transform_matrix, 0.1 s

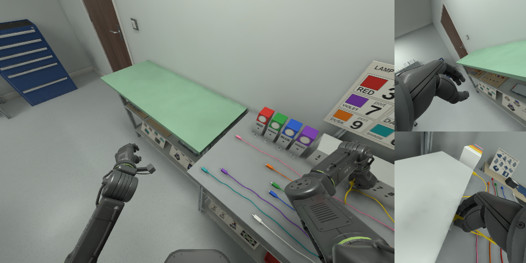R 400 -653 905, 18 -18 -97, -71 -71 0, 6, tips 11 31 104, 20 49 105, 5 50 104, -9 36 47, -18 35 43. L 458 235 1015, 52 -3 -85, -75 -48 -45, 21, tips 12 -23 104, 19 -57 106, 6 -56 105, -9 -34 56, -18 -32 50. Base. Head 0 48. Camera 127 2 1513, 67 0 -74, 0 -100 0
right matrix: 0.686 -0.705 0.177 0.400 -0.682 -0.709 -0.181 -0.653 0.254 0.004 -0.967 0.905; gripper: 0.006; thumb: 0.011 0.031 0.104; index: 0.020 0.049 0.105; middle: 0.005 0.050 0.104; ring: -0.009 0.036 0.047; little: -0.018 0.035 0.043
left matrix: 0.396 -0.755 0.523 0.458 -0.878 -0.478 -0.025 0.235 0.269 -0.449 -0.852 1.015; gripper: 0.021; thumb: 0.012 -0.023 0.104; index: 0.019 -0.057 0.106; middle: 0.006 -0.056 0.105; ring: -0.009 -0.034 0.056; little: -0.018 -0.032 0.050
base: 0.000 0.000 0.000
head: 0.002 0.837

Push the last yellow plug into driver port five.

right matrix: 0.689 -0.702 0.181 0.409 -0.678 -0.713 -0.180 -0.655 0.255 0.001 -0.967 0.903; gripper: 0.000; thumb: 0.020 0.070 0.078; index: 0.015 0.026 0.093; middle: 0.004 0.029 0.092
left matrix: 0.397 -0.755 0.521 0.460 -0.878 -0.478 -0.023 0.234 0.267 -0.449 -0.853 1.015
base: 0.000 0.000 0.001
